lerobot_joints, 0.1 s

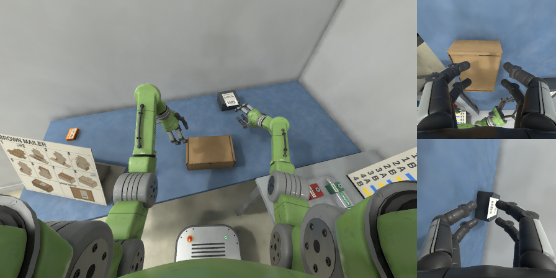R joints 16 0 58 26 78 -59 -61, 714 -200 115, 75 49 -43, 36 24 90, 33, tips 19 -25 146, 18 24 147, -18 25 146, -18 -25 147. L joints -1 -4 69 48 78 -144 -112, 539 104 169, 1 -34 -94, 100 3 0, 59, tips 19 38 147, 18 -37 146, -18 -38 146, -18 38 147. Torso joints 738. Base. Head -2 56. Camera 106 -3 773, 56 -2 -83, -3 -100 0
{"right_j1.pos": 15.9, "right_j2.pos": -0.4, "right_j3.pos": 57.9, "right_j4.pos": 26.1, "right_j5.pos": 77.7, "right_j6.pos": -59.1, "right_j7.pos": -61.2, "right_grip.pos": 26, "right_thumb_x.pos": 18.9, "right_thumb_y.pos": -25.0, "right_thumb_z.pos": 146.1, "right_index_x.pos": 18.4, "right_index_y.pos": 24.3, "right_index_z.pos": 146.7, "right_middle_x.pos": -18.4, "right_middle_y.pos": 25.0, "right_middle_z.pos": 146.3, "right_ring_x.pos": -18.4, "right_ring_y.pos": -24.8, "right_ring_z.pos": 146.6, "left_j1.pos": -1.0, "left_j2.pos": -3.6, "left_j3.pos": 69.1, "left_j4.pos": 47.7, "left_j5.pos": 77.8, "left_j6.pos": -143.6, "left_j7.pos": -112.4, "left_grip.pos": 47, "left_thumb_x.pos": 18.6, "left_thumb_y.pos": 37.6, "left_thumb_z.pos": 146.8, "left_index_x.pos": 18.4, "left_index_y.pos": -37.2, "left_index_z.pos": 146.3, "left_middle_x.pos": -18.4, "left_middle_y.pos": -37.5, "left_middle_z.pos": 146.4, "left_ring_x.pos": -18.4, "left_ring_y.pos": 37.6, "left_ring_z.pos": 146.9, "t1.pos": 738.2, "forward.pos": 0.0, "left.pos": 0.0, "turn_left.pos": 0.0, "pan.pos": -1.9, "tilt.pos": 56.0}

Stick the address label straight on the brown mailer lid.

{"right_j1.pos": 10.7, "right_j2.pos": 6.3, "right_j3.pos": 47.4, "right_j4.pos": 25.9, "right_j5.pos": 79.1, "right_j6.pos": -42.6, "right_j7.pos": -67.6, "right_grip.pos": 26, "right_thumb_x.pos": 18.9, "right_thumb_y.pos": -25.0, "right_thumb_z.pos": 146.1, "right_index_x.pos": 18.4, "right_index_y.pos": 24.1, "right_index_z.pos": 145.9, "right_middle_x.pos": -18.4, "right_middle_y.pos": 24.8, "right_middle_z.pos": 146.2, "right_ring_x.pos": -18.4, "right_ring_y.pos": -24.9, "right_ring_z.pos": 146.5, "left_j1.pos": -1.0, "left_j2.pos": -3.5, "left_j3.pos": 69.2, "left_j4.pos": 47.6, "left_j5.pos": 77.9, "left_j6.pos": -143.7, "left_j7.pos": -112.3, "left_grip.pos": 47, "left_thumb_x.pos": 18.6, "left_thumb_y.pos": 37.7, "left_thumb_z.pos": 146.8, "left_index_x.pos": 18.4, "left_index_y.pos": -37.5, "left_index_z.pos": 146.3, "left_middle_x.pos": -18.4, "left_middle_y.pos": -37.8, "left_middle_z.pos": 146.4, "left_ring_x.pos": -18.4, "left_ring_y.pos": 37.3, "left_ring_z.pos": 146.9, "t1.pos": 738.3, "forward.pos": 0.0, "left.pos": 0.0, "turn_left.pos": 0.0, "pan.pos": -1.9, "tilt.pos": 56.0}
